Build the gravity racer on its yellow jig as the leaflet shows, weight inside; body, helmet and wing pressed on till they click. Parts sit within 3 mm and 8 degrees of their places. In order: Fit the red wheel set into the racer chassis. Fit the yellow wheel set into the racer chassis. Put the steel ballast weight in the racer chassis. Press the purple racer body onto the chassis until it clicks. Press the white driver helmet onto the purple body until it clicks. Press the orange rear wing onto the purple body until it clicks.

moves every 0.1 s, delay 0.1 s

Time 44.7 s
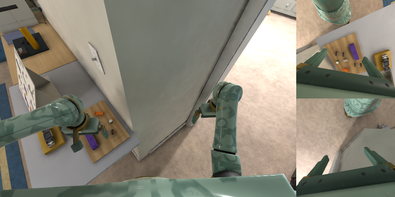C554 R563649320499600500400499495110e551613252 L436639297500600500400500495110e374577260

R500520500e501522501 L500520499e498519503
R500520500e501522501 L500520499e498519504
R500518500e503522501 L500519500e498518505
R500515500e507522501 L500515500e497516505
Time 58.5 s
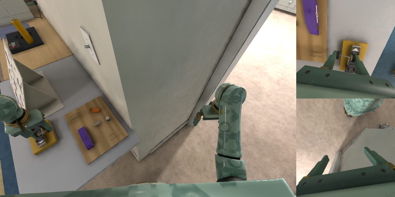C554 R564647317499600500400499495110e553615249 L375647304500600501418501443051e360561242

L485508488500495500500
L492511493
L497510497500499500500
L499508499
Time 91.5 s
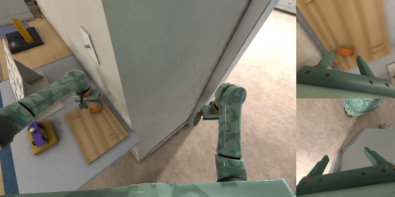C554 R563647316499600500400499495110e553615249 L422655344501600500400501500071e395582279

hold
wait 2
L499506500
L499512500
L500514499
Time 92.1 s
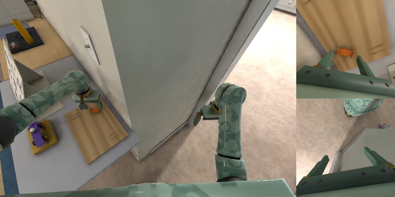C554 R563647316499600500400499495110e553615249 L422657344501600500400501500071e395583279

L500513499500500501500
L500509500
L501505500500500500468
hold
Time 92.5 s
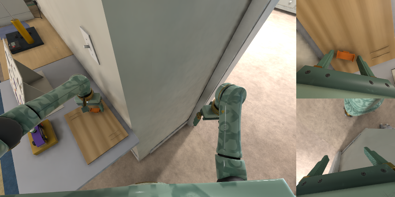C554 R563647316499600500400499495110e553615249 L422662344500600499400500500071e398584280

hold
hold
L500498500
L500492500
L499484500500499500500
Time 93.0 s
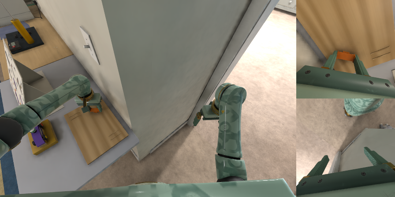C554 R563647316499600500400499495110e553615249 L422662344500600499400500500050e398585280

L498473499
L495466497500498500500
L482472492499494500500
L468482486499490500500
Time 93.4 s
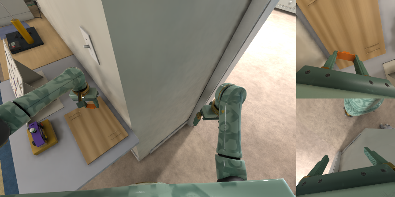C554 R563647316499600500400499495110e553615249 L420650343500600500400500497050e393581279

L457488481499487499500
L450490478500486499500
L448490478500485500500
L447490477499485500500
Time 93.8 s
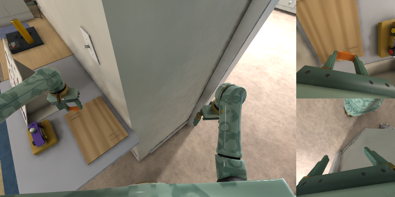C554 R564647316499600500400499495110e553615249 L400645335500600500403500478050e379576269

L447489478499484500500
L448489478500484500500
L449490478500485500500
L450490478500486501500
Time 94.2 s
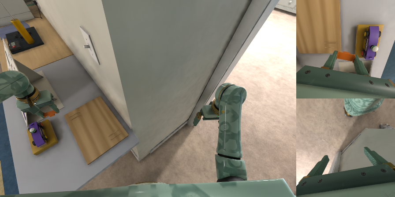C554 R564647316499600500400499495110e553615249 L377640325500600500411500455050e368569258

L456492481500488501500
L464495485500490500500
L475503489500492500500
L485512493500495501500
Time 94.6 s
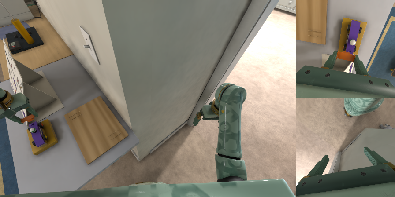C554 R564647316499600500400499495110e553615249 L359638318500600500420500440050e363563249

L493514497
L498512499500500500500
L500508500
L501505500
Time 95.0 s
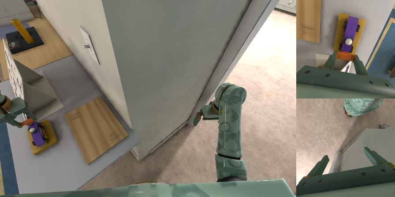C554 R563647316499600500400499495110e553615249 L356643317500600499422500438050e363564249

hold
hold
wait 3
L499502501
L498504501
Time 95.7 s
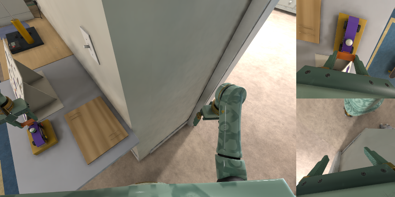C554 R563647316499600500400499495110e553615249 L356644317500600500422500438050e363565249

L498504501
L499504501
L498503501
L498501501
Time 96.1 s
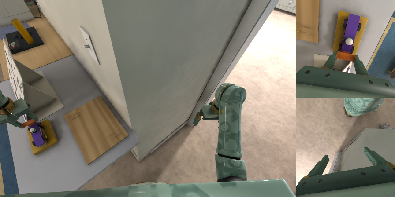C554 R563647316499600500400499495110e553615249 L355647318500600499422500438050e364567250

L501500501
L504500501
L503500498
L500501496
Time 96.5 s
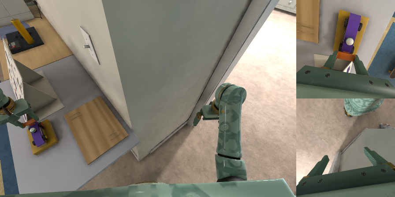C554 R564647316499600500400499495110e553615249 L356647318500600500422500438050e365567251

hold
L499502500
L499504501
L500505501
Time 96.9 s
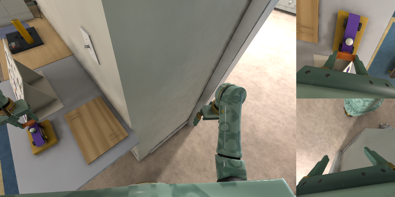C554 R563647316499600500400499495110e553615249 L355647318500600500422500438050e364567250

L500504500
L500505499
L500506499
L500505499
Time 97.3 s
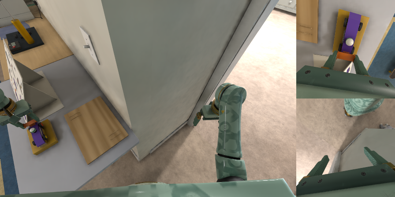C554 R563647317499600500400499495110e553615249 L355648318500600500422500438050e365568251

L500503499
L500500499
hold
hold
hold
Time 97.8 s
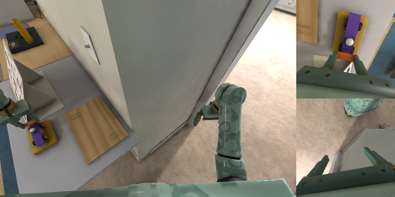C554 R563647316499600500400499495110e553615249 L356648318500600500422500438050e365567251

L500502500
L500504500
L500506500
L500508500
hold
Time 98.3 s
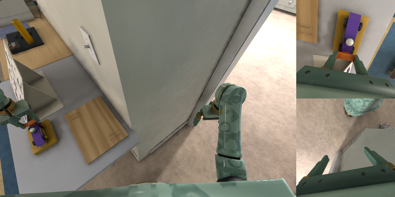C554 R563647317499600500400499495110e553615249 L355648318500600500422500438050e365568251

hold
L500503500
L500499500
hold
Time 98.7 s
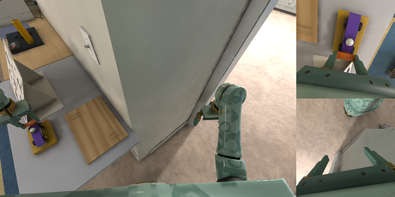C554 R563647317499600500400499495110e553615249 L355648318500600500422500438050e365568251

L500499500
hold
hold
hold
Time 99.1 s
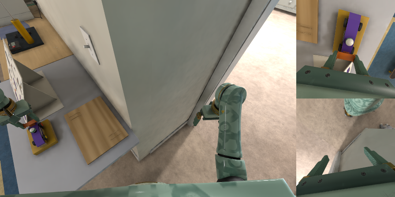C554 R564647316499600500400499495110e553615249 L356648318500600499422500438050e365568251

hold
hold
L500498500
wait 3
L500499499500500499513
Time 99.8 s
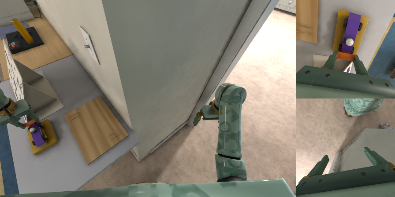C554 R564647316499600500400499495110e553615249 L356648318500600500422500438050e365568251

hold
hold
hold
L501496500
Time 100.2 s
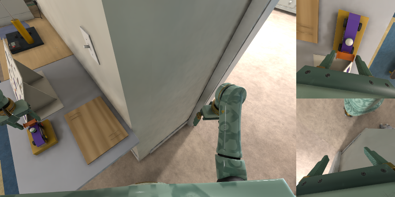C554 R563647316499600500400499495110e553615249 L355648318501600500422500438063e365567251

L500490500
L500481499
L502471498
L504468495500499500540
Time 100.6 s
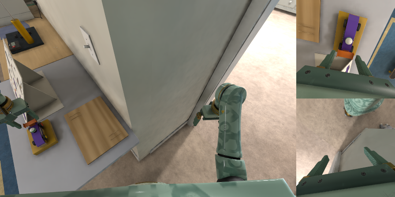C554 R563647316499600500400499495110e553615249 L356643318501600500422500438063e364565250

L507473491499499500540
L508481490499500500540
L506487492500500500511
L505492494
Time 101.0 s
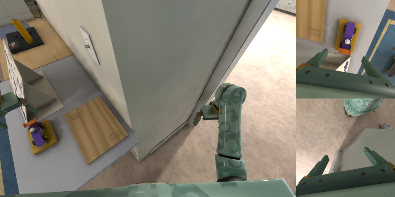C554 R563647316499600500400499495110e553615249 L358632315500600500422500437108e360558245

L503495496
L501497498
hold
hold
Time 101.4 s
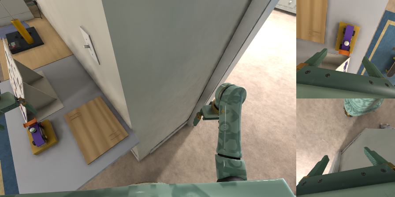C554 R563647316499600500400499495110e553615249 L359629313500600500422500437110e359556243

hold
hold
hold
hold
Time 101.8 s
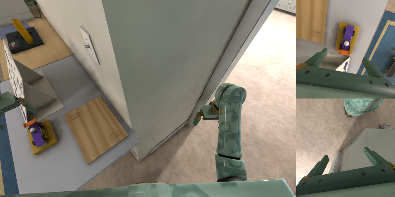C554 R563647316499600500400499495110e553615249 L359629313500600500422500437110e359556243

hold
hold
hold
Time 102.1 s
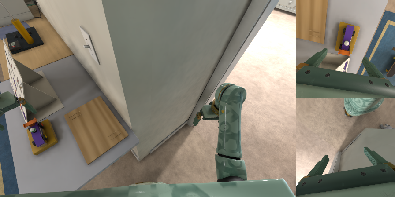C554 R563647316499600500400499495110e553615249 L359629313500600500422500437110e359556243

hold
hold
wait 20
L501499499
done
